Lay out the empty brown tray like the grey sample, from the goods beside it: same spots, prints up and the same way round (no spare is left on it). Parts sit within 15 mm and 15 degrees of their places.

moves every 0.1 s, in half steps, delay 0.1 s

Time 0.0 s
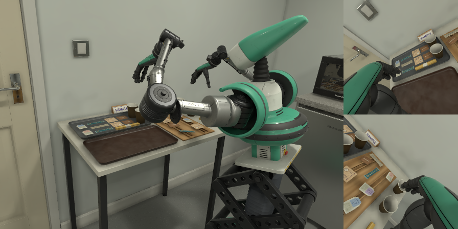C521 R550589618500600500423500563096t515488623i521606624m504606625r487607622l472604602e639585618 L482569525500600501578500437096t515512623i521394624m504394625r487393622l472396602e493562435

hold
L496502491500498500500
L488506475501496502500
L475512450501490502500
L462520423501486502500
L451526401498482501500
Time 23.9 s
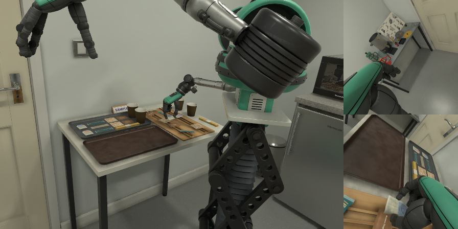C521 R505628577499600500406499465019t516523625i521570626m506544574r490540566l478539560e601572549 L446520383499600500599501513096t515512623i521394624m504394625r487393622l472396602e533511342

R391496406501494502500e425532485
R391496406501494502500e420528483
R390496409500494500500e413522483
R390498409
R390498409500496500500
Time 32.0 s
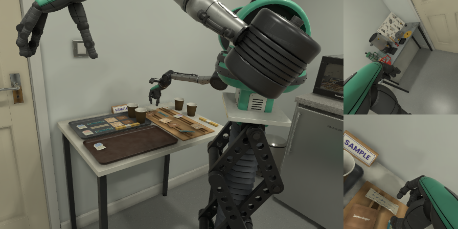C521 R483628635499600501442499581024t514520624i521573626m506544575r490540566l479539560e566568566 L446520383499600500599501513096t515512623i521394624m504394625r487393622l472396602e533511342

R488552507500518500500
R496552502500512500500
R500536500
R502518499
hold
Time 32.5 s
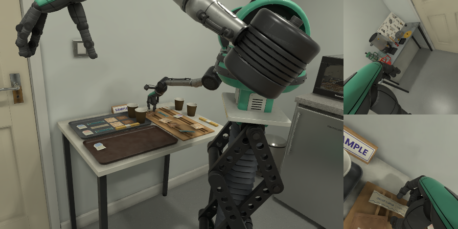C521 R480639636499600500451499587024t514520624i521573626m506544575r490540566l479539560e557568564 L446520383499600500599501513096t515512623i521394624m504394625r487393622l472396602e533511342

R500502500
Rt500499500
hold
R500500500
R500498500t501499501
R500496500
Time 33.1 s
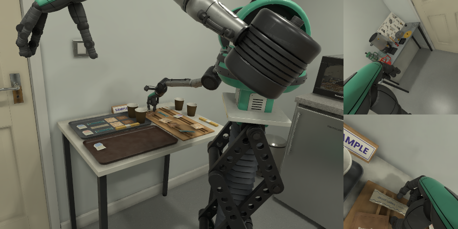C521 R480640636499600501451499587024t514520624i521573626m506544575r490540566l479539560e556568564 L446520382499600500599501513096t515512623i521394624m504394625r487393622l472396602e533511342

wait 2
Rt500501500
hold
Rt500510499i500497500
Rt500509500
Rt500509500
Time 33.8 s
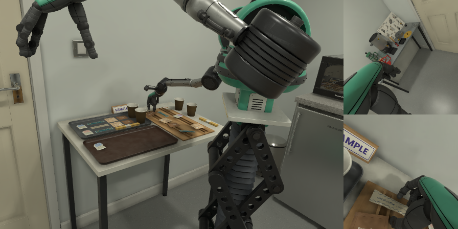C521 R480640636499600501451499587024t515520625i521573626m506544575r490540566l479539560e556568564 L446520383499600500599501513096t515512623i521394624m504394625r487393622l472396602e533511342

Rt501507500i500497501
hold
Ri500497500
Ri500496500
Ri500495500
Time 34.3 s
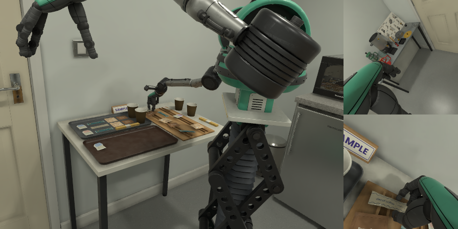C521 R480640636499600501451499587009t516532625i521569627m506544575r490540566l479539560e556568564 L446520383499600500599501513096t515512623i521394624m504394625r487393622l472396602e533511342

Ri500496500
Ri500495499
hold
hold
hold
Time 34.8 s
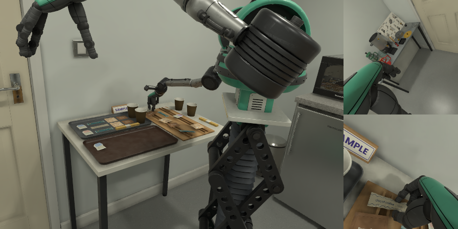C521 R480640636499600501451499587006t516532625i521562626m506544575r490540566l479539560e556568564 L446520383499600500599501513096t515512623i521394624m504394625r487393622l472396602e533511342

hold
R500496500
R500494500
R502490499
R502486499
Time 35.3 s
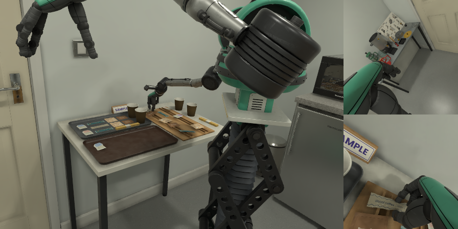C521 R480639636499600501451499587005t516532625i521562626m506544575r490540566l479539560e557568564 L446520383499600500599501513096t515512623i521394624m504394625r487393622l472396602e533511342

R500482500
R500476500
R500470500
R500466500
R500468500
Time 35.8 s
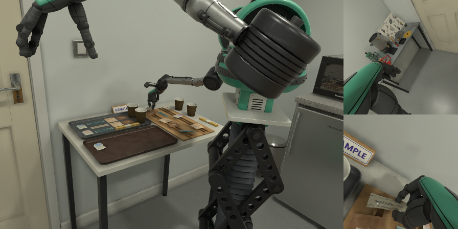C521 R480635636499600501451499587005t516532625i521562626m506544575r490540566l479539560e559568564 L446520383499600500599501513096t515512623i521394624m504394625r487393622l472396602e533511342

R500478500
hold
hold
hold
hold
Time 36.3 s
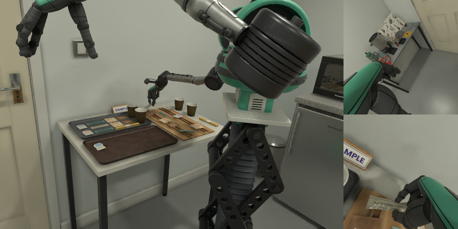C521 R480630636499600501451499587005t516533625i521561626m506544575r490540566l479539560e560568565 L446520383499600500599501513096t515512623i521394624m504394625r487393622l472396602e533511342

hold
R500482496
R498462486
R492444458500502500500
R484440424500504500500
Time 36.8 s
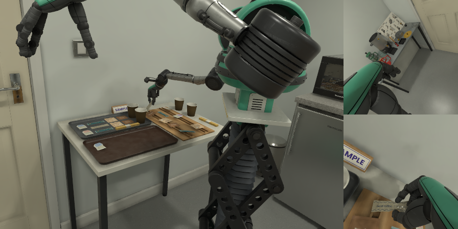C521 R480626635499600501451499587005t516533625i521561626m506544575r490540566l479539560e562568565 L446520383499600500599501513096t515512623i521394624m504394625r487393622l472396602e533511342

R478446392500504500500
R472460373499506498500
R471474365499506498500
R470484363497506499500
R470492361498506501500e490524448
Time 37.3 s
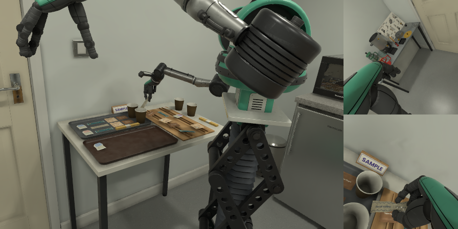C521 R474614609499600502455498589005t516533625i521561626m506544575r490540566l479539560e565575556 L446520382499600500599501513096t515512623i521394624m504394625r487393622l472396602e533511342

R470496361498508501500e483520447
R470498361499508498500e477518444
R470502361499508498500e471516440
R468506362499508498500e468512448
R468508364498508501500e468504468
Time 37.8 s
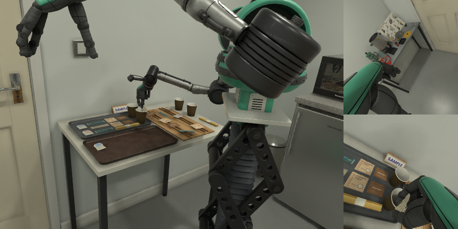C521 R467614575499600501461499592005t516533625i521561626m506544575r490540566l479539560e561580542 L446520383499600500599501513096t515512623i521394624m504394625r487393622l472396602e533511342

R471512365498506501500e464496485
R471518365499506498500e457492489
R472528367499506498500e446488485
R473538371499506498500e447490465
R475552379498506501500e455494443
